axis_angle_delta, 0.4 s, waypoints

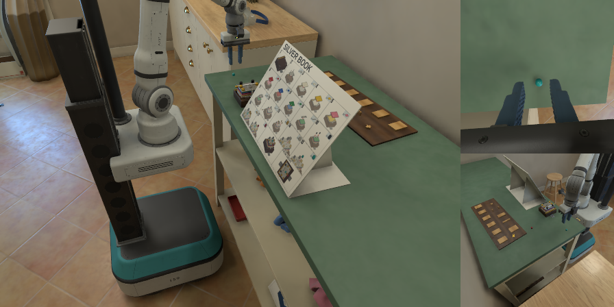R 432 194 928, 0 -2 -100, -100 0 0, 30. Base. Camera 12 -1033 1506, 23 73 -64, 95 -31 -1

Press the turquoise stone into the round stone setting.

position: 0.1 2.5 -2.9; rotation: 0.99 -0.03 -0.14 0.4
base: 0.0 0.0 0.0
